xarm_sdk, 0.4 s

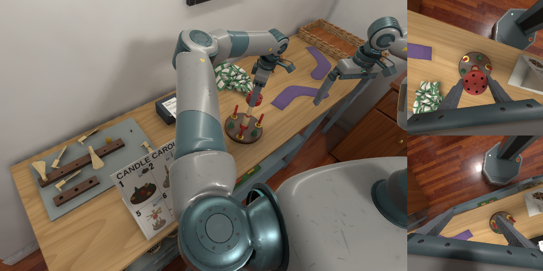R 501 -329 325, 0 0 -100, 0 100 0, 128. L 647 -98 213, 0 0 -100, -83 56 0, 67. Base. Camera -1 299 885, 57 -17 -80, -18 -98 9
right.set_servo_cartesian([501.1, -328.7, 324.9, 180.0, -0.1, 180.0])
right.set_gripper_position(850)
left.set_servo_cartesian([646.5, -97.7, 212.9, 179.8, 0.0, -124.4])
left.set_gripper_position(447)
base.move(0.0, 0.0, 0.0)

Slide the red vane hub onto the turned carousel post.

right.set_servo_cartesian([501.1, -328.7, 324.9, 180.1, -0.1, 180.0])
left.set_servo_cartesian([645.9, -97.7, 199.8, 179.8, -0.1, -124.4])
left.set_gripper_position(419)
